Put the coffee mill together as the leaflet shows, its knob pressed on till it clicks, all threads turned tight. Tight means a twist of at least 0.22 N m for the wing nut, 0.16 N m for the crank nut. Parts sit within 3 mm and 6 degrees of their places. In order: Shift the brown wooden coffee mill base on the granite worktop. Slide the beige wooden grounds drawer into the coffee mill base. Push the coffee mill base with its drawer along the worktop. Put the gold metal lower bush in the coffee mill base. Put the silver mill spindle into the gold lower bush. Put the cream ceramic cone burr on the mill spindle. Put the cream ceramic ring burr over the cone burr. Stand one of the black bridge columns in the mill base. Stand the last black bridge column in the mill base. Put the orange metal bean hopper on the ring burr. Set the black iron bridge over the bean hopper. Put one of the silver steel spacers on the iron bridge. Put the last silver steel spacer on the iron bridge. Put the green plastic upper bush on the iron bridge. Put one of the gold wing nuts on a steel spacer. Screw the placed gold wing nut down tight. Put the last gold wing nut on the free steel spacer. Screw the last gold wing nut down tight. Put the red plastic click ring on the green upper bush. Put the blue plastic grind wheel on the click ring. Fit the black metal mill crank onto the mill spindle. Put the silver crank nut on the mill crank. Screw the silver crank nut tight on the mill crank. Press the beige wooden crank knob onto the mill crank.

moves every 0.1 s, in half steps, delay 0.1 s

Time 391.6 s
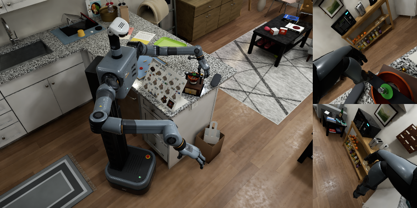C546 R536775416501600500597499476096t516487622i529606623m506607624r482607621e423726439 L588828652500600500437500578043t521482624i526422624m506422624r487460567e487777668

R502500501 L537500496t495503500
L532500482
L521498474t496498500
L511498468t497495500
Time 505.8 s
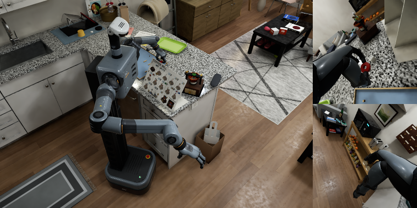C546 R536774417501600500597499476096t516487622i529606623m506607624r482607621e423725439 L504843722500600500412500547016t517476608i526433609m506455563r486457556e423763680

L586464451500520500500e542490518
L584466447500520500500e546494516
L584466444500520497500e547494515
L582466443500520497500
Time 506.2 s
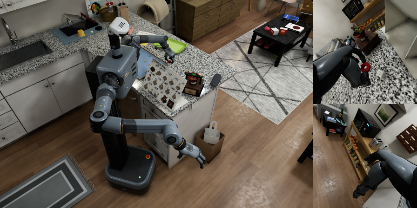C546 R536774417501600500597499476096t516487622i529606623m506607624r482607621e423725439 L523836710499600500420499560016t517476608i526433609m506455563r486457556e432761685

L581468442500520500500
L579470438500520500500
L577470434500520500500
L574470431500520500500e562490506
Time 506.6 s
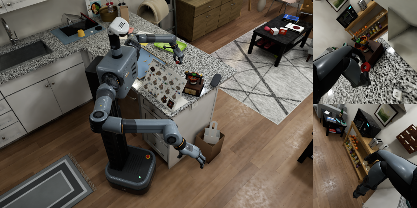C546 R536774417501600500597499476096t516487622i529606623m506607624r482607621e423725439 L541829697500600500431500572016t517476608i526433609m506455563r486457556e444760687

L572470430498520499500
L569472427498522499500
L568474426500522500500
L566478425500522500500
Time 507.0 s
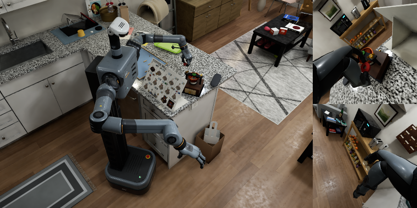C546 R536774417501600500597499476096t516487622i529606623m506607624r482607621e423726439 L556823681499600500444500583016t517476608i526433609m506455563r486457556e459759687

L560482425498522499500
L550488435498522499500
L538494446500518500500
L527502463501512498500
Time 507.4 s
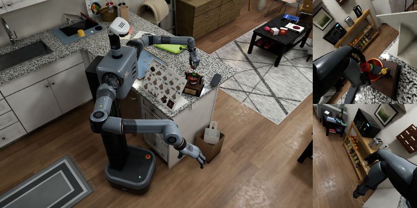C546 R536774417501600500597499476096t516487622i529606623m506607624r482607621e423726439 L569820665499600500458500591016t517476608i526433609m506455563r486457556e474760684

L516506477500508497500
L506506489
hold
hold
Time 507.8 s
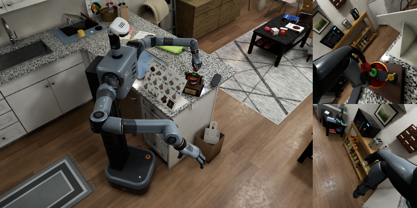C546 R536774417501600500597499476096t516487622i529606623m506607624r482607621e423726439 L572821661500600500463500593016t517476608i526433609m506455563r486457556e479762681

L499498502500500500500
hold
L500502500
L499508502499500502500
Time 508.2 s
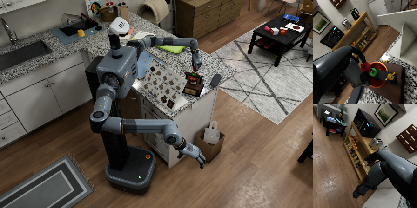C546 R536774417501600500597499476096t516487622i529606623m506607624r482607621e423726439 L572820661500600500463500593016t517476608i526433609m506455563r486457556e479762681

L499514502
L500516500
L500512500
L500508500
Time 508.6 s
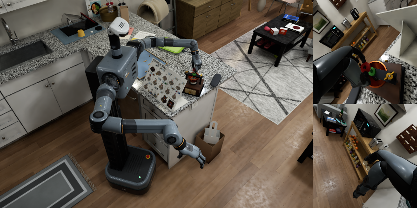C546 R536774417501600500597499476096t516487622i529606623m506607624r482607621e423726439 L572823661499600499463500593016t517476608i526433609m506455563r486457556e479763680

L500508500
L500508500
L500508500
L500506500
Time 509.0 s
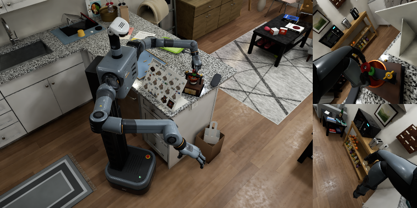C546 R536774417501600500597499476096t516487622i529606623m506607624r482607621e423726439 L572825661499600499463500593016t517476608i526433609m506455563r486457556e480764680

L500504500
hold
hold
hold
L500502500e499492502
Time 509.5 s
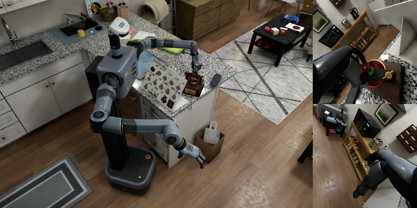C546 R536774417501600500597499476096t516487622i529606623m506607624r482607621e423726439 L572826661499600499463500593016t517476608i526433609m506455563r486457556e480764680

L500504500503500500500
L500506500
L498508499
L500508500
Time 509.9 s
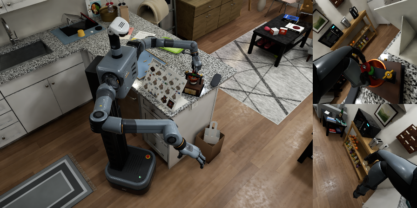C546 R536774417501600500597499476096t516487622i529606623m506607624r482607621e423725439 L572827661499600501463499593016t517476608i526433609m506455563r486457556e480763680

L500508500
L500508500
L500506500
L500504500
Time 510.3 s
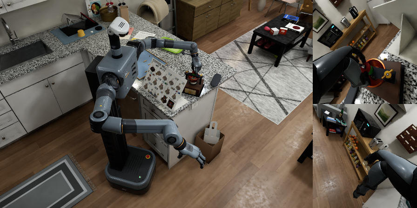C546 R536774417501600500597499476096t516487622i529606623m506607624r482607621e423725439 L572829661499600501463499593016t517476608i526433609m506455563r486457556e480764679

hold
hold
hold
L500502500
L499506502
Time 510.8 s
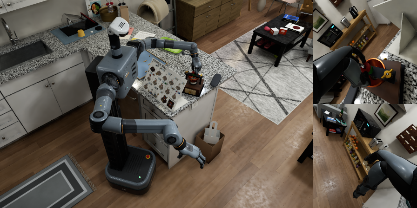C546 R536774417501600500597499476096t516487622i529606623m506607624r482607621e423725439 L572829661499600501463499593016t517476608i526433609m506455563r486457556e480765679

L499512502
L500516500
L500512500
L500506500t501496499i500505498
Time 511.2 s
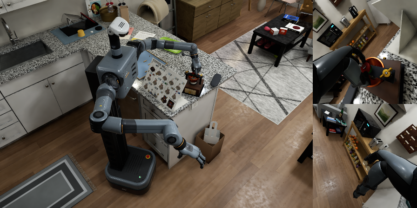C546 R536774417501600500597499476096t516487622i529606623m506607624r482607621e423725439 L572832661499600501463499593016t517476608i526433609m506455563r486457556e481766679

Lt500499499i500502499
Lt500501500i500499500
Lt500502500i500499500
Lt500503500i500498500
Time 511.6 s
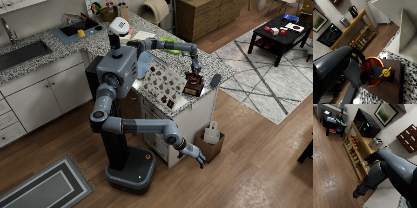C546 R536774417501600500597499476096t516487622i529606623m506607624r482607621e423725439 L572833661499600501463499593017t517477608i526431609m506455563r486457556e481766678

Lt500503500i500498500
Lt500505500i501494500m500500502r500501502
Lt500505500i501493500m500501506r500501505
Lm500502507r500502506
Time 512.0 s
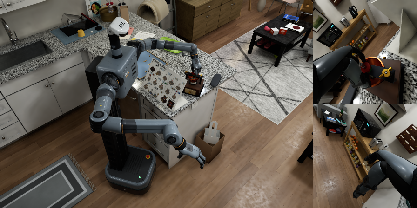C546 R536774417501600500597499476096t516487622i529606623m506607624r482607621e423725439 L572833661499600501463499593024t517481608i526427609m506455564r487458558e481766678

Lm500501507r500502506
Lm500500505r500501505
L500492500m500499504
L498480499r500500502
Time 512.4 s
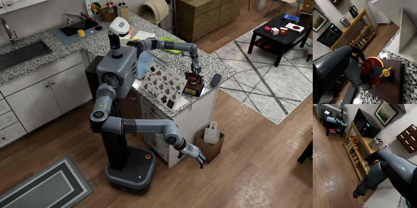C546 R536774417501600500597499476096t516487622i529606623m506607624r482607621e423725439 L572832661499600501463499593027t517484608i527423609m506457573r487460565e481766678

L498468499
L500458500r500500501
L500454500
L498460499
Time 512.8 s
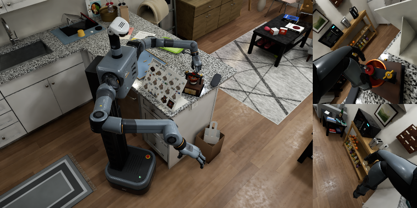C546 R536774417501600500597499476096t516487622i529606623m506607624r482607621e423725439 L572825661500600501463499593028t517484608i527423609m506456574r487460566e480763680

L499478502
hold
hold
L501500498
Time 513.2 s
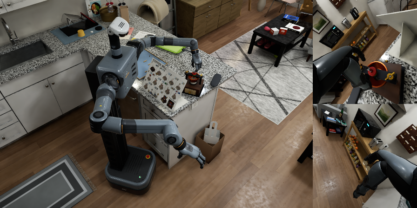C546 R536774417501600500597499476096t516487622i529606623m506607624r482607621e423725439 L572821661499600501463499593028t517484608i527423609m506456574r487460567e479761681

L500496500
L500480500
L500460500
L498442499
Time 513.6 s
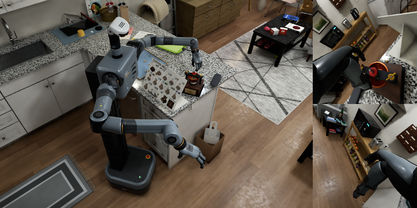C546 R536774417501600500597499476096t516487622i529606623m506607624r482607621e423725439 L572818661499600501463499593028t517484608i527423609m506456574r487460567e479760682

L498428499
L499422502e498462512
L499426502e500462510
L500454500
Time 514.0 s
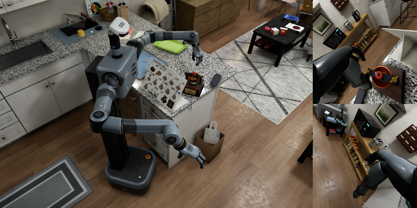C546 R536774417501600500597499476096t516487622i529606623m506607624r482607621e423725439 L572802661500600501463499593028t517484608i527423609m506456574r487460567e478754684

hold
hold
hold
L500500500
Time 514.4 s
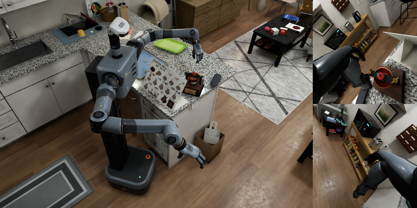C546 R536774417501600500597499476096t516487622i529606623m506607624r482607621e423725439 L572798661499600501463499593028t517484608i527423609m506456574r487460567e479751684

B500500499
B500500493
B500500480
R497500497 B500500464
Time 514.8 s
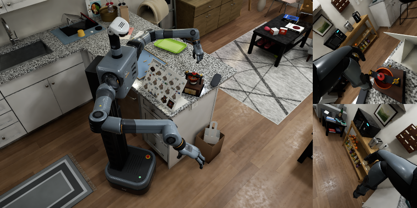C546 R534774416501600500597499475096t516487622i529606623m506607624r482607621e422725439 L573798660499600500464499593028t517484608i527423609m506456574r487460567e479751684

L501498496 B500500450
L501498493 B500500440
R497502495 B500500434
L498498496 B500500429
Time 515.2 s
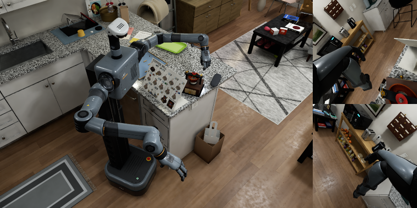C546 R508774399501600500592499460096t516487622i529606623m506607624r482607621e404725440 L586798634499600501479499598028t517484608i527423609m506456574r487460567e495751675

R497498500 B500500427
B500500429
B500500434
B500500441
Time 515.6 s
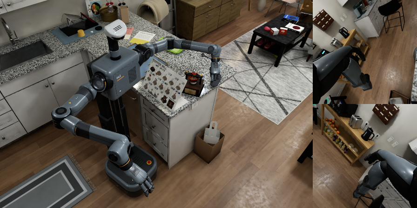C546 R468774384501600500581499441096t516487622i529606623m506607624r482607621e376725446 L595798596499600501501499600028t517484608i527423609m506456574r487460567e516751656

R502500501 B499500451
L500500503 B499500463
B500500478
R505498504 L501502506 B500500492
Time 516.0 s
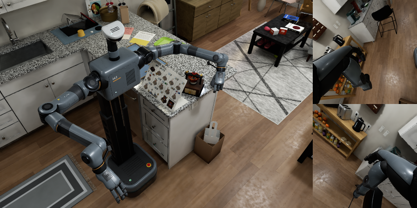C546 R441774378501600500572499431096t516487622i529606623m506607624r482607621e357725455 L597798571500600501515499599028t517484608i527423609m506456574r487460567e528751640

R507498503 L503502505 B493500500
B482500502
B470500500
B459500498
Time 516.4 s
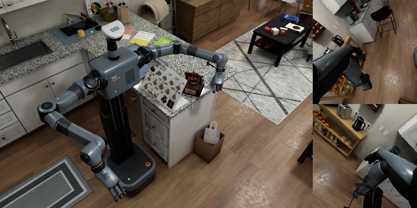C546 R440775381500600500572500430096t516487622i529606623m506607624r482607621e354725458 L595799574499600501515499599028t517484608i527423609m506456574r487460567e526751641

L486492511 B450500498
L488494508498500499500 B443500498
R495498503 B439500499
B438500499
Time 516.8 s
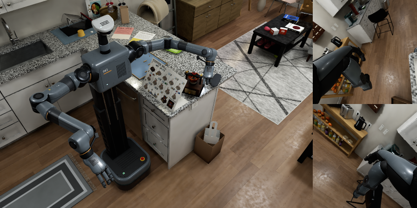C546 R422774400501600500572499430096t516487622i529606623m506607624r482607621e339725474 L578798592500600501515499599028t517484608i527423609m506456574r487460567e512751657

B439500500
B441500500
B447500500
B456500500
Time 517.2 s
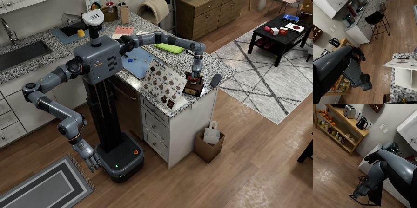C546 R405774420501600500572499430096t516487622i529606623m506607624r482607621e321725494 L560798612500600501515499599028t517484608i527423609m506456574r487460567e494751677

B466500500
B477500500
B489500500
B498500506
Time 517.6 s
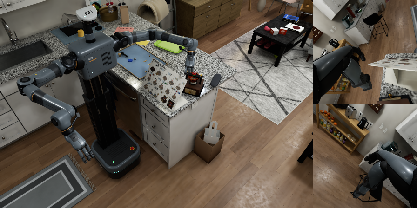C546 R395774431501600499572499430096t516487622i529606623m506607624r482607621e311725506 L551797623500600500515500599028t517484608i527423609m506456574r487460567e483751689

B501500519
R505502497 L504502498 B501500536
R503498505 B500500551
L498498512 B500500560
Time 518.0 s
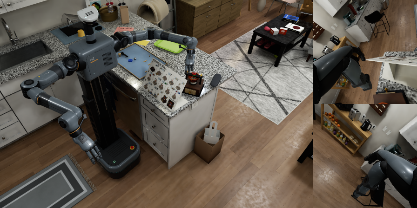C546 R409775430501600500576499435096t516487622i529606623m506607624r482607621e316725503 L551798633500600501508499600028t517484608i527423609m506456574r487460567e480751694

R502494510 L498500512 B500500567
B500500571
L501500498 B500500572
B501500570
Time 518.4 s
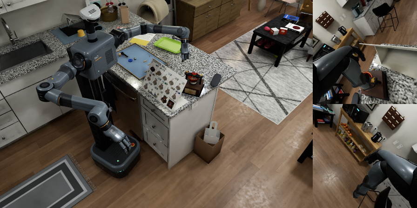C546 R448774444501600500588499452096t516487622i529606623m506607624r482607621e341726494 L545798671499600500488500599028t517484608i527423609m506456574r487460567e463751714

B501500564
B500500556
B500500546
R496498499 L498500499 B500500533
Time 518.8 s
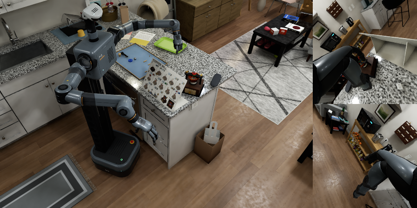C546 R480774460501600500595499470096t516487622i529606623m506607624r482607621e367726490 L533798702499600500469500595028t517484608i527423609m506456574r487460567e443751730

B500500518
R497502495 L501498493
R496502492
hold
